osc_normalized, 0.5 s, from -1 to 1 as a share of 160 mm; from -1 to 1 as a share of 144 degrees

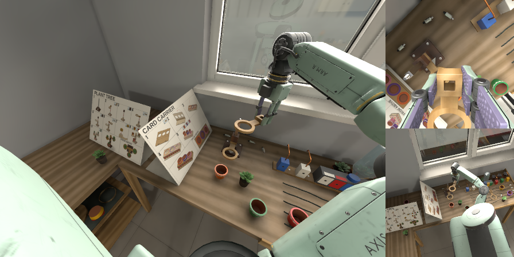R 751 42 267, -1 0 -100, -55 -84 0, 33. Base. Camera 228 45 574, 66 41 -64, 53 -85 0

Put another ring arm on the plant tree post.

[0.149, 0.390, -0.088, 0.001, 0.002, -0.262, 0.60, 0.000, 0.000, 0.000]
